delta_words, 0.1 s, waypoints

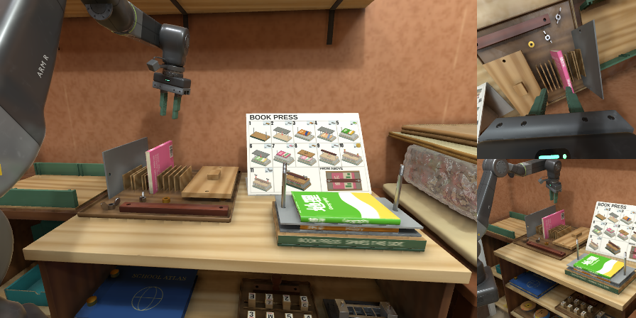R -230 47 804, -20 97 12, -92 -23 32, 36. Base. Camera 1118, 0 24 97, 100 0 0

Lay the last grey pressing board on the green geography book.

R left 30 up 4 away 11 tipnear 1 ccw 3 tipright 2 B500500500
